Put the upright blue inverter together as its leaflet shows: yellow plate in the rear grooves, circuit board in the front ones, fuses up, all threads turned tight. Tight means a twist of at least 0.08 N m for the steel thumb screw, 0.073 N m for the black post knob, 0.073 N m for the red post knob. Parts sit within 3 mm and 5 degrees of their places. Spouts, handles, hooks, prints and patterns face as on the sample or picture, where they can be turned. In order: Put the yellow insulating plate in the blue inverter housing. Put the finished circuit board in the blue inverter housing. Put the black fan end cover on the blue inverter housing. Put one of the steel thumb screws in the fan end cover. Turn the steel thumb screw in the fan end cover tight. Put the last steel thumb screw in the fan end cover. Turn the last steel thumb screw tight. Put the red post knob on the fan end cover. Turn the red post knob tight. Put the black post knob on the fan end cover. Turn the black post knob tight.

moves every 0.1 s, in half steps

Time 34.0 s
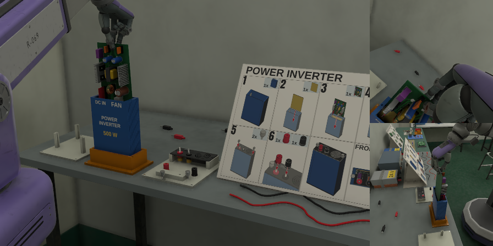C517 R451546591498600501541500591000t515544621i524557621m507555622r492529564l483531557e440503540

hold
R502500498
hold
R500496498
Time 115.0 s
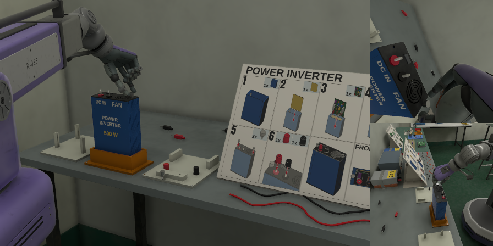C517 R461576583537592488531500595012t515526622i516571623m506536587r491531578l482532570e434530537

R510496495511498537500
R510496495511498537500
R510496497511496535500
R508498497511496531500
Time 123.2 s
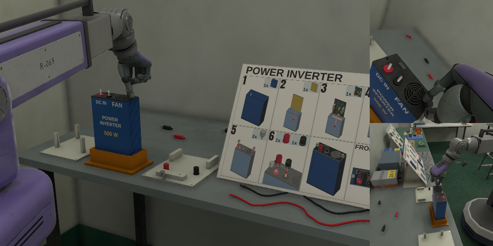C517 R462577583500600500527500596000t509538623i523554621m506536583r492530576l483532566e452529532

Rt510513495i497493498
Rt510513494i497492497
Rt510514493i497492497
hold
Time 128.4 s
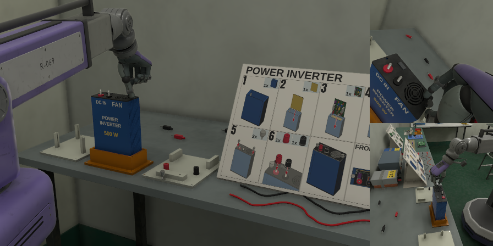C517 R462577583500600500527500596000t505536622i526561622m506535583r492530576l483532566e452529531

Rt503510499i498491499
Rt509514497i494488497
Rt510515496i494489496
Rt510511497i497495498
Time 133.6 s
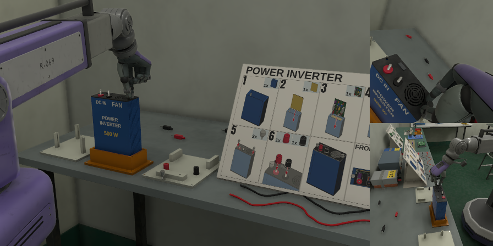C517 R462577584500600500527500596000t517536623i517559622m506535583r492530576l483532566e452529532

Rt501496499i499507501
Rt498497499i500504500
Rt493499500i505501500
Rt488503500i510497499
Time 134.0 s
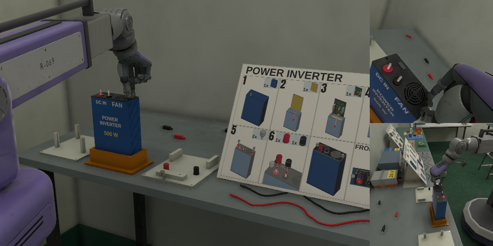C517 R462577583500600500527500596002t515533622i518564622m506535583r492530576l483532566e452529531

Rt488506500i511495500
Rt493507500i506494500
Rt501509499i499492499
Rt508513497i495488497
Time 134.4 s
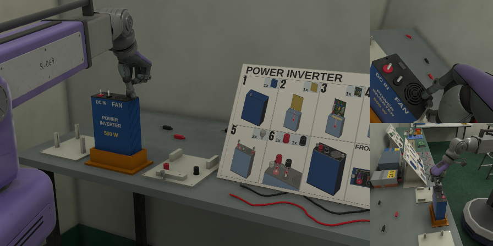C517 R462577583500600500527500596000t504537623i527558622m506536584r492530576l483532566e452529531

Rt510515496i494488496
Rt511511497i497494498
hold
Rt510511496i498495498
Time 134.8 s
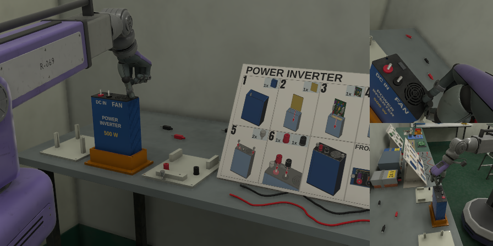C517 R462577583500600500527500596000t509538623i523554621m506536584r492530576l483532566e452529531

Rt510512495i497494498
Rt509513494i496492497
Rt509514494
Ri497490497
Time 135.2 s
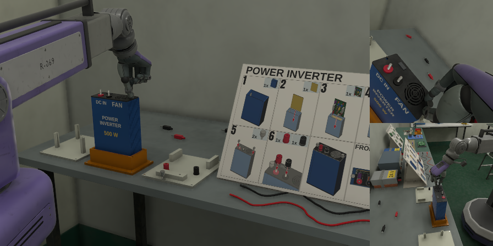C517 R462577583500600500527500596000t512537622i520557622m506535583r492530576l483532566e452529531

Rt508515494
hold
Rt502499499i499504501
Rt500496499i499507501
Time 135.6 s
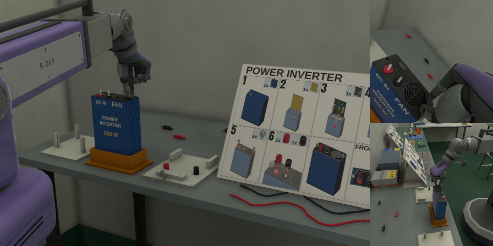C517 R462577584500600500527500596000t518537622i516559622m506535583r492530576l483532566e452529532

Rt498496499i499506500
Rt494498500i503503500
Rt490501500i509499500
Rt488505500i511496500
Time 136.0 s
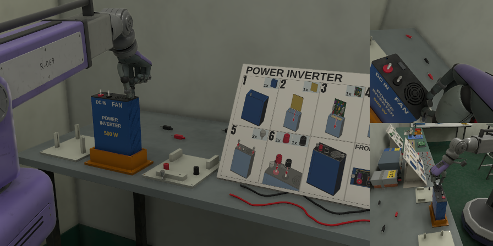C517 R462577583500600500527500596001t512534622i520564622m506535583r492530576l483532566e452529531

Rt491507500i508494500
Rt498508499i502493499
Rt506511498i497490497
Rt510515496i494488496
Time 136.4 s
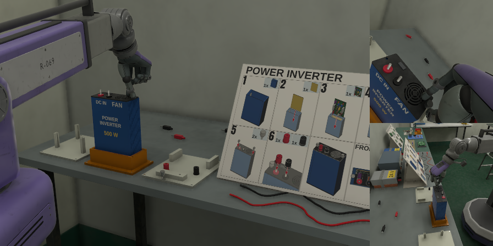C517 R462577583500600500527500596000t506538622i526555621m506536584r492530576l483532566e452529531

Rt511511498i496493498
hold
Rt510511496i498494498
Rt509512495i497493497
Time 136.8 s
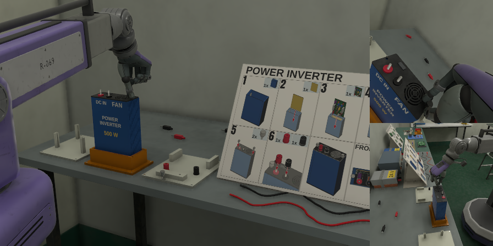C517 R462577583500600500527500596000t509538623i523554621m506536584r492530576l483532566e452529531

Rt509513494i496493497
Rt509514494
Rt509514494i497491497
Rt508515494
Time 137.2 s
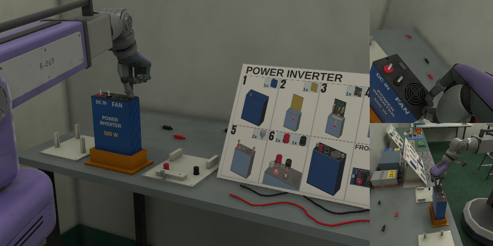C517 R462577583500600500527500596000t514537622i519558622m506535583r492530576l483532566e451529532

hold
Rt501500499i499502500
Rt500497499i499505500
Rt499496499i499506500
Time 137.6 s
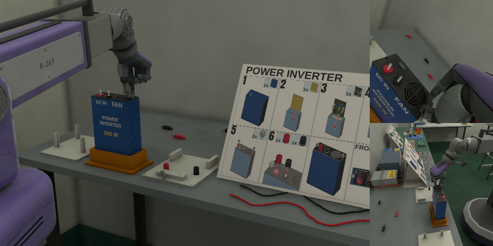C517 R462577583500600500527500596000t518536622i516561622m506535583r492530576l483532566e452529531

Rt496497499i501504500
Rt491499500i506501500
Rt488503500i510497500
Rt489506500i510494500
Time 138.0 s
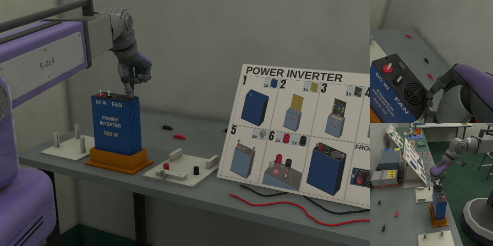C517 R462577583500600500527500596000t509534621i522564622m506535583r492530576l483532566e452529531

Rt495508500i505493500
Rt503510499i499491499
Rt509514497i495488496
Rt511515496i495488496
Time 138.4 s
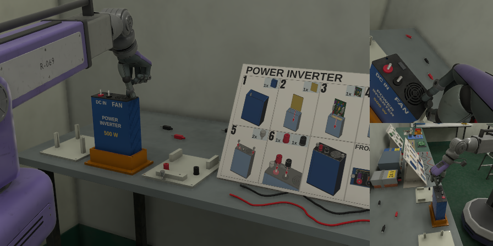C517 R462577583500600500527500596000t506538622i525553621m506537584r492530576l483532566e452529531

Rt511510497i497495498
Rt510511497
Rt510511496i497495498
Rt509512495i496493497
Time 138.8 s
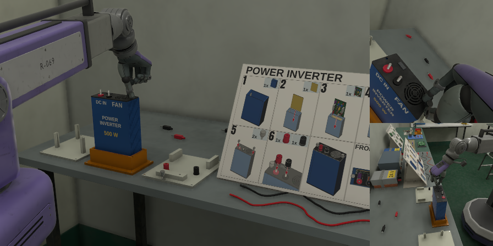C517 R462577583500600500527500596000t510538623i523555621m506536584r492530576l483532566e452529531

Rt509513494i496492497
Rt509514494i497491497
Ri498490497
Rt507515494
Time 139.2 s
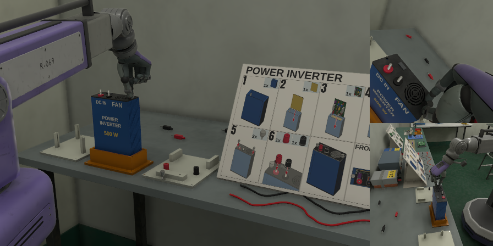C517 R462577583500600500527500596000t514537622i518559622m506535583r492530576l483532566e452529531

hold
Rt502499499i499504500
Rt501496499i499507500
Rt499496499
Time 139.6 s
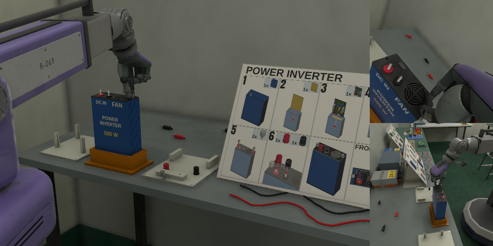C517 R462577583500600500527500596000t517535622i516562622m506535583r492530576l483532566e452529531

Rt494498500i504503500
Rt489502500i509498500
Rt488506500i511495500
Rt492507500i507493500
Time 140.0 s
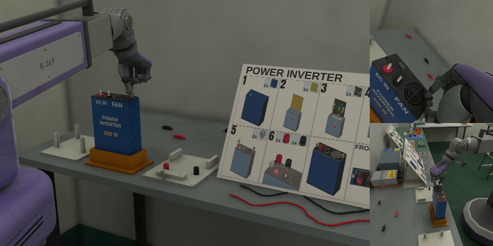C517 R462577583500600500527500596000t507536622i525562622m506535583r492530576l483532566e452529531

Rt500508499i501492499
Rt507512498i496489498
Rt510515496i494488496
Rt510511498i496494498
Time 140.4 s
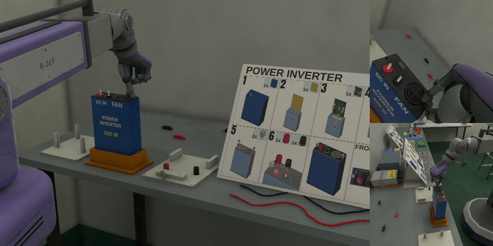C517 R462577583500600500527500596000t507538623i524553621m506537584r492530576l483532566e452529531

Rt509511497
Rt509511496i497495498
Rt509512495i497494498
Rt510513494i497492497
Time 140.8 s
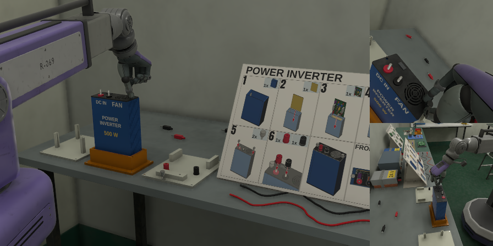C517 R462577583500600500527500596000t510537623i522556621m506536583r492530576l483532566e452529531

Ri497491497
Rt508514494
Rt507515494
hold
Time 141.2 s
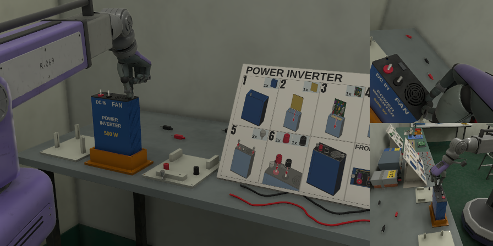C517 R462577583500600500527500596000t515537622i518558622m506535583r492530576l483532566e452529532

Rt502500499i498503500
Rt502497499i498507501
Rt500496499
Rt496498500i502504500
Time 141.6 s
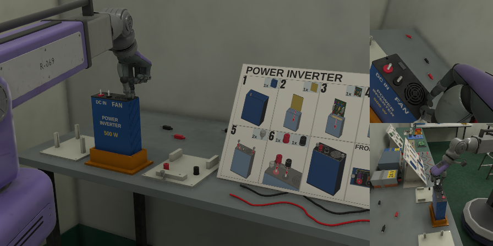C517 R462577583500600500527500596000t517534622i516564622m506535583r492530576l483532566e452529531

Rt491500500i507500500
Rt488504500i511496499
Rt489506500i509494499
Rt496508499i503493499
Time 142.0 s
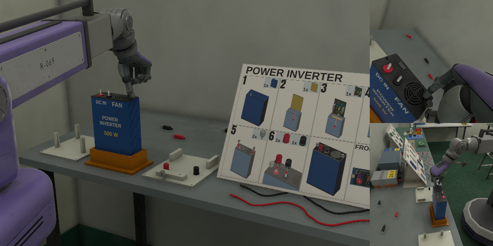C517 R462577583500600500527500596000t505536622i527561622m506535583r492530576l483532566e452529531

Rt504511498i497491498
Rt510515497i495488497
Rt512511498i496492498
hold
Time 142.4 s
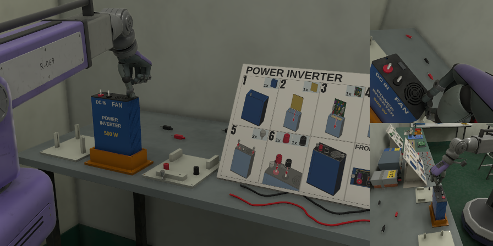C517 R462577583500600500527500596000t508538623i524553621m506537584r492530576l483532566e452529531

Rt509511496i497495498
Rt509512495i497494498
Rt510513495i497493498
Rt510513494i497493497
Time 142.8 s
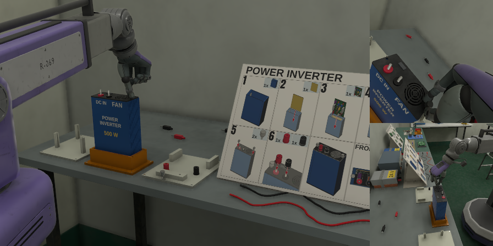C517 R462577583500600500527500596000t509537622i522555621m506536583r492530576l483532566e452529532

Rt510514494i497492497
Rt510515494
hold
Rt503514494
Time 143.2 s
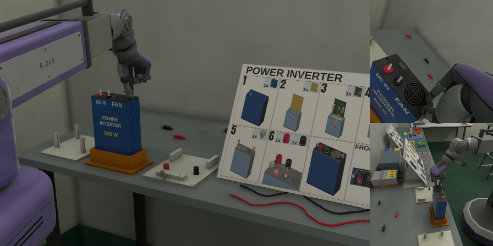C517 R462577583500600500527500596000t515537622i518559622m506535583r492530576l483532566e452529532

Rt502508496i500494498
Rt501499499i498503500
Rt502496499i498506500
Rt501496500
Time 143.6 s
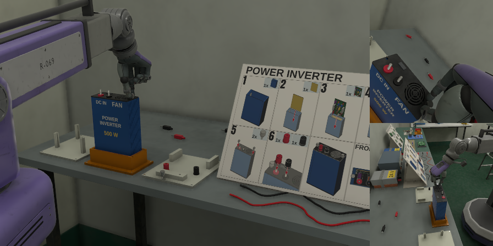C517 R462577583500600500527500596000t517535621i516562622m506535583r492530576l483532566e452529531

Rt499498500
Rt498499500i501502500
hold
Rt501500500i499500500
Rt500499501i499499501m500501502r499501501l500500503
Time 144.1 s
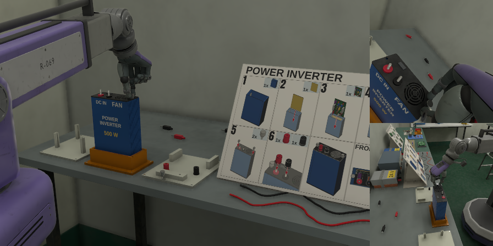C517 R462577583500600500527500596002t516533621i516565622m506535583r492530576l483532566e452529531

Rt500498501i500497501m500501503r499502502l499501505
Rt499499500i500497500l499501502
Rt499502500i499503500l500501503
Rt500505500i500501500
